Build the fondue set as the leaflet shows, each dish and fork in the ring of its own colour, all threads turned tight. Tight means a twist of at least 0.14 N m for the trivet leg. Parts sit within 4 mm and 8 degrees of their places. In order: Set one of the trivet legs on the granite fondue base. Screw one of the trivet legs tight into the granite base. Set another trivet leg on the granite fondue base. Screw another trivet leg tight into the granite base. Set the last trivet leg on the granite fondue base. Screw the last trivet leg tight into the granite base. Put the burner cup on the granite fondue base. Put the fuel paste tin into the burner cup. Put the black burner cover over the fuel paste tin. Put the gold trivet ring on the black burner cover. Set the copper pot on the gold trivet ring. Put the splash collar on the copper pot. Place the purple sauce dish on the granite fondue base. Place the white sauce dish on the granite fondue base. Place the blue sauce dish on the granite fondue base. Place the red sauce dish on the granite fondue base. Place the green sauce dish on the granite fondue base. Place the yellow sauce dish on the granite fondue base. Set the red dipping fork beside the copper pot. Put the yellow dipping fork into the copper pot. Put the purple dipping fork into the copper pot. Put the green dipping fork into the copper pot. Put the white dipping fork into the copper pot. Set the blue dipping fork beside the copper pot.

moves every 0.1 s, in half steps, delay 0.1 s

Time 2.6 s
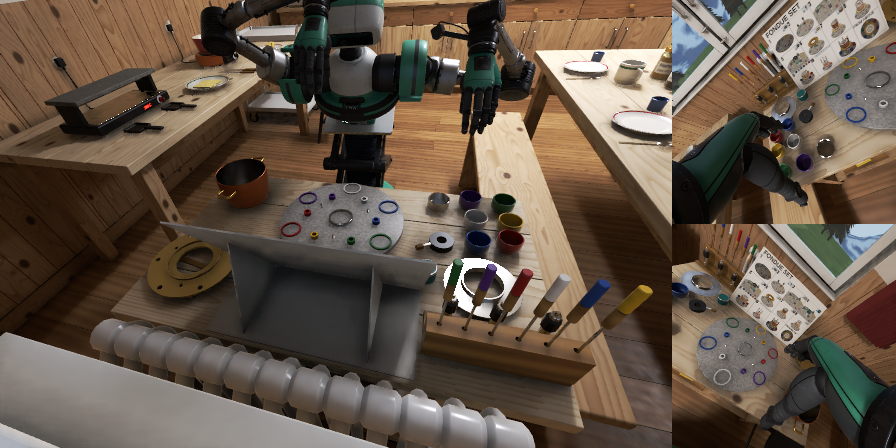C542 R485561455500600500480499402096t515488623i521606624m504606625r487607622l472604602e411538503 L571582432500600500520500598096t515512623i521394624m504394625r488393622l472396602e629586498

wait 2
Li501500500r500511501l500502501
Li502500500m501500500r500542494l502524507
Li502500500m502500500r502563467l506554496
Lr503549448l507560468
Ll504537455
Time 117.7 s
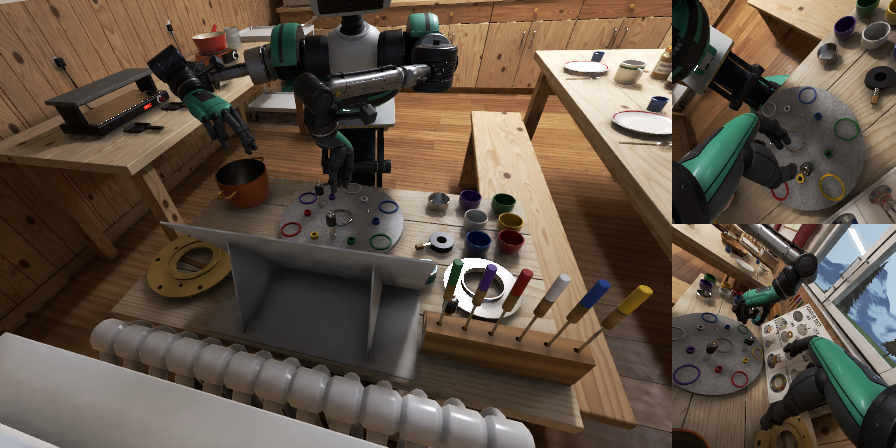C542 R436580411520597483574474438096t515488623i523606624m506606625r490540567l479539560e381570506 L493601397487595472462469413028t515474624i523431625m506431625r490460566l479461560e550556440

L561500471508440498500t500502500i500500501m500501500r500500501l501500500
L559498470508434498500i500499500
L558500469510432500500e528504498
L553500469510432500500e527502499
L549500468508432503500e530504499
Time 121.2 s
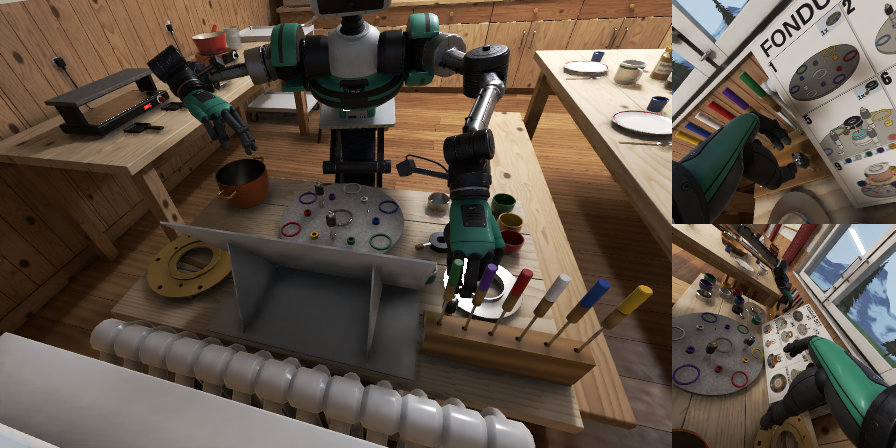C542 R436580411520597483574474438096t515488623i523606624m506606625r490540567l479539560e381570506 L542608331498598482509518598028t515475624i523431625m506432625r490460566l479461560e580560441

L500540490
L498546492
L501542496
L501530498t500499500i500502500m500502500
L500516500t500493500i500507500m500504500
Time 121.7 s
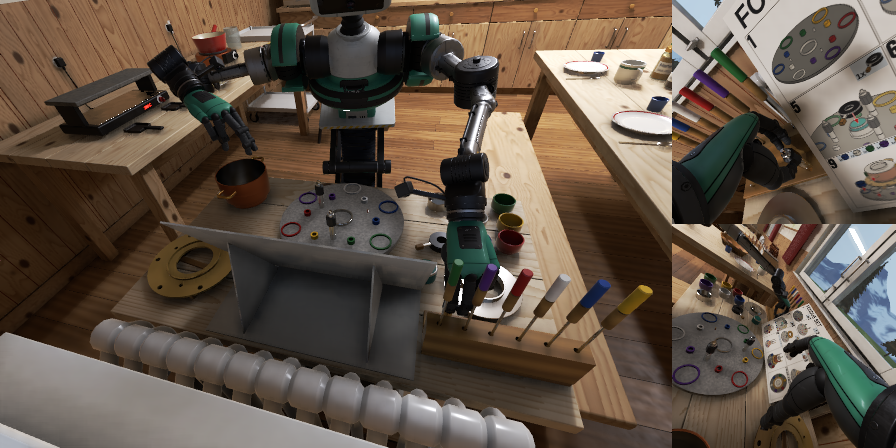C542 R436580411520597484574474438096t515488623i523606624m506606625r490540567l479539560e381570506 L542618329499599483508517598028t515475624i523431625m506432625r490460566l479461560e575565440

Lt500491500i500509500
Lt500497500i500504500m500504500
Lt500496499m500502499
Lt502481494i498509497m500508497r500500497l500500498
Lt504468486i498515494m499514493l500500497
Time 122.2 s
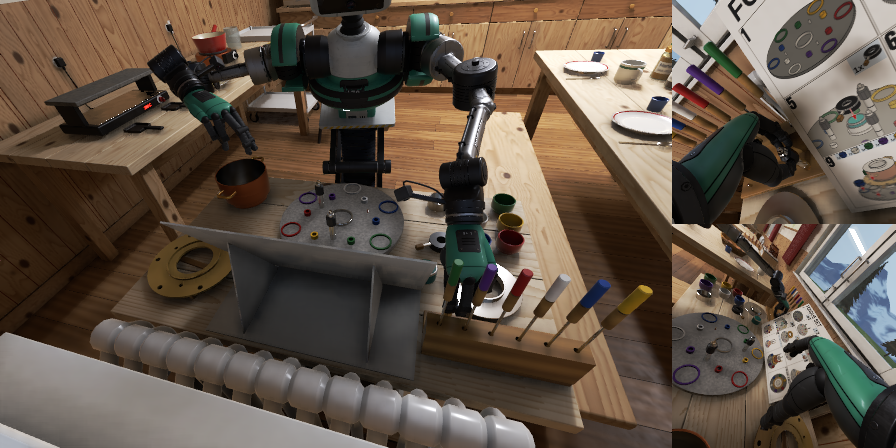C542 R436580411520597483574474438096t515488623i523606624m506606625r490540567l479539560e381570506 L542619329499599483508517598019t515470624i524437625m506436625r490460566l479461559e575566440

Lt504465484i497518493m499516492r500500497
L502496501t504466484i497519492m499517492r500500497l501500497
L502480501r500500497
L499462504r500500497l500500498e509474501
L495446528500498500500i497519493m501516493r500500497l500500498e541452511
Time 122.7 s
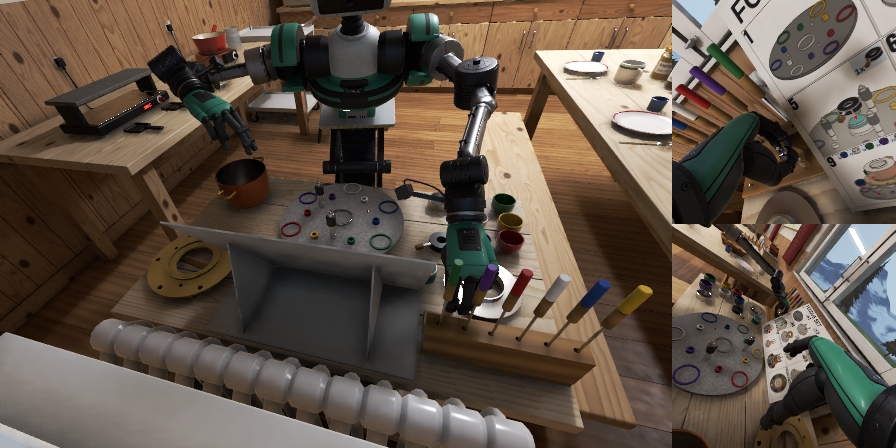C542 R436580411520597484574474438096t515488623i523606624m506606625r490540567l479539560e381569506 L542616329499599483508517598016t516468624i524437625m504437624r490460561l479461555e576564440

L491446562500494500500e573446521
L489466594500492500500r500499497l500499498e591452533
L485484614500490500500e584464536
L479498626502488501500e572472537
L474500633502484501500t503467484r499499499l500499499e558478535
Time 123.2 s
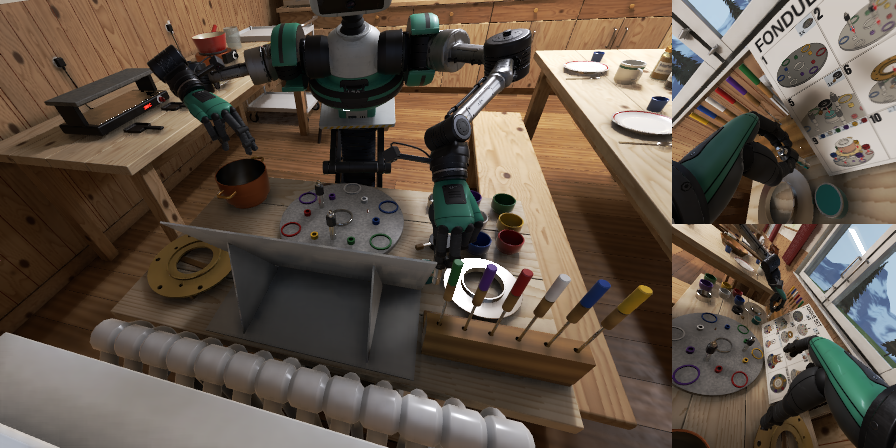C542 R436580411520597484574474438096t515488623i523606624m506606625r490540567l479539560e381570506 L539609352500598482500518598016t516468624i523437625m505437625r491459557l479460552e596553448

L467498633502484501500e540482527
L459498630503484499500e520484516
L449500627503484499500r500498499l500499499e502486504
L441502625503482499500e482490490
L435502620503484499500e465490481
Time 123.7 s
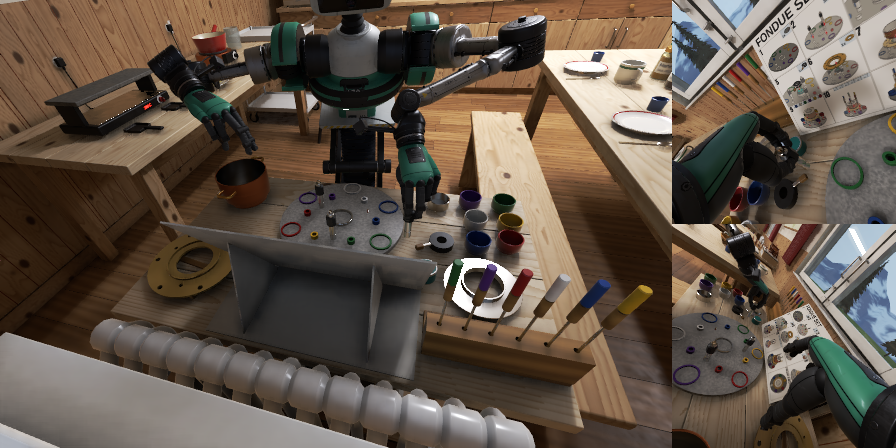C542 R436580411520597484574474438096t515488623i523606624m506606625r490540567l479539560e381570506 L528609385502598482486518597016t516468624i523437625m505437625r490457556l478458551e601550451

L430498617503484499500e452486474
L431506608503488499500e438494470
L437512595503490499500e435500470
L454520570503492499500e444506476
L472524544e462510484
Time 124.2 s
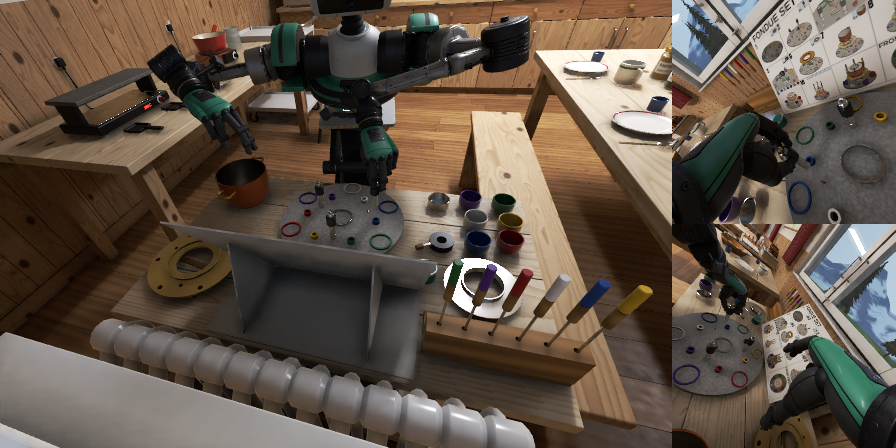C542 R436580411520597484574474438096t515488623i523606624m506606625r490540567l479539560e381570506 L512612411504598483475518595016t516468624i523437625m505437625r490457556l478458551e587548444

L486518520
hold
L499500502
hold
Lt502467485
hold
